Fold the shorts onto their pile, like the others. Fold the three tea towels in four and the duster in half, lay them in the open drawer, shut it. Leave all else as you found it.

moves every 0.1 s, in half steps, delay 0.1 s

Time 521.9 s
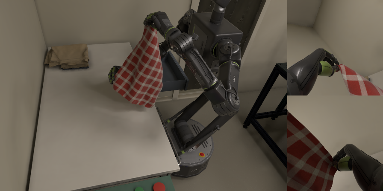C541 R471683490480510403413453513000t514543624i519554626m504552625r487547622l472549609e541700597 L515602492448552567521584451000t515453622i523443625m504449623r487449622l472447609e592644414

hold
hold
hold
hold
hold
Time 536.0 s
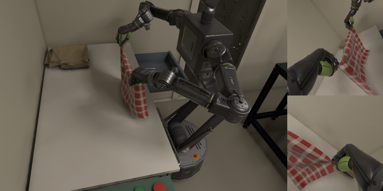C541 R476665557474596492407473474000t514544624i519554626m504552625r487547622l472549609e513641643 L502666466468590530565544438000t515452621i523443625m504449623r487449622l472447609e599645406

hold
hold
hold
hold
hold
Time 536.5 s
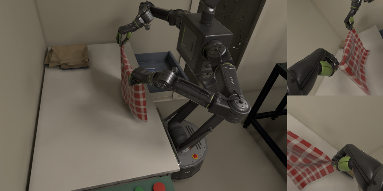C541 R476665558474596492408472474000t514544624i519554626m504552625r487547622l472549609e513641643 L502666466468590530565544438000t515452621i523443625m504449623r487449622l472447609e599645406

hold
hold
hold
hold
hold
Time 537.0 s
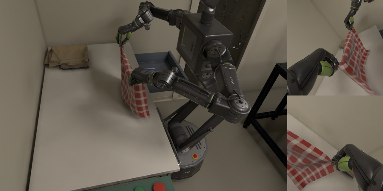C541 R476665558474596492408472474000t514544624i519554626m504552625r487547622l472549609e513641643 L502666466468590530565544438000t515452621i523443625m504449623r487449622l472447609e599645406

hold
hold
hold
hold
hold
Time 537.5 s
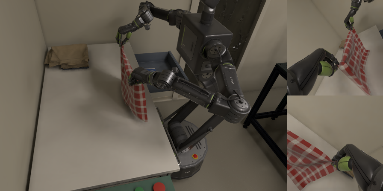C541 R476665558474596492408472474000t514544624i519554626m504552625r487547622l472549609e513641643 L502666466468590530565544438000t515452621i523443625m504449623r487449622l472447609e599645406

hold
hold
hold
hold
hold
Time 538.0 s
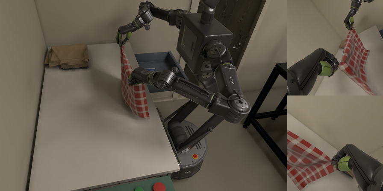C541 R476665558474596492408472474000t514544624i519554626m504552625r487547622l472549609e513641643 L502666466468590530565544438000t515452621i523443625m504449623r487449622l472447609e599645406

hold
hold
hold
hold
hold
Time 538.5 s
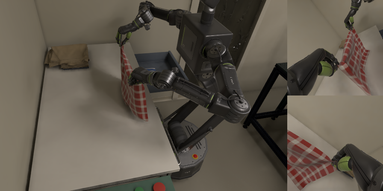C541 R476665558474596492408472474000t514544624i519554626m504552625r487547622l472549609e513641643 L502666466468590530565544438000t515452621i523443625m504449623r487449622l472447609e599645406

hold
hold
hold
hold
hold
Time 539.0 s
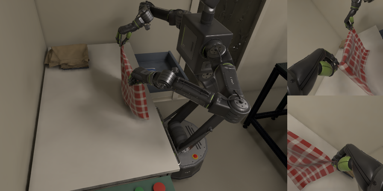C541 R476665558474596492408472474000t514544624i519554626m504552625r487547622l472549609e513641643 L502666466468590530565544438000t515452621i523443625m504449623r487449622l472447609e599645406

hold
hold
hold
hold
hold
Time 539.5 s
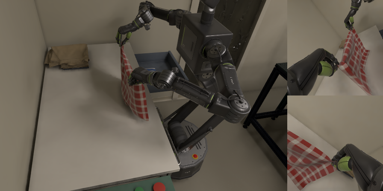C541 R476665558474596492408472474000t514544624i519554626m504552625r487547622l472549609e513641643 L502666466468590530565544438000t515452621i523443625m504449623r487449622l472447609e599645406

hold
hold
hold
hold
R490502499 L490502499
R476508496500500502500 L476506496500498500500
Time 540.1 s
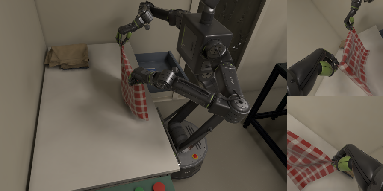C541 R476665558474596492408472474000t514544624i519554626m504552625r487547622l472549609e513641643 L502666466468590530565544438000t515452621i523443625m504449623r487449622l472447609e599645406

R465514493499500504500 L463514492502496502500
R455520491499500506500 L455520491502496502500
R455524489499500506500 L455524489500496502500
R457526490499500506500 L457524490500494502500
R461528490497500506500 L459528488
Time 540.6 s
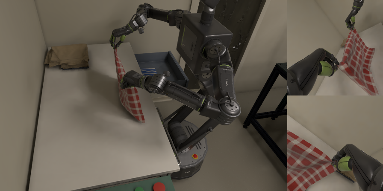C541 R465670555471595492408469474000t514544624i519554626m504552625r487547622l472549609e511645641 L491671464467589530566545440000t515452621i523443625m504449623r487449622l472447609e591651408

R461532488497500506500 L461532488502496502500
R461536488 L463536490502494502500
R463538490499500504500 L463538490500494502500
R463538490497500506500e496516489 L463538489500496502500
R465540491497500506500 L463538489500496500500
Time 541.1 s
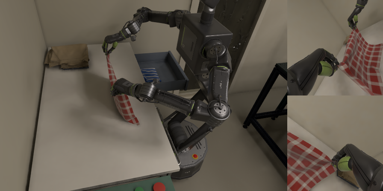C541 R454679552467594491410466474000t514543624i519554626m504552625r487547622l472549609e509650638 L480681461464588530568547444000t515452621i523443625m504449623r487449622l472447609e584657411

R465538491499500506500 L463538490500494502500
R465538491 L465538491500492502500
R463536490 L465536491502492502500
R463538490498500502500 L465538491502492502500e475520517
R465538491497500504500 L465538491501492504500e475520519
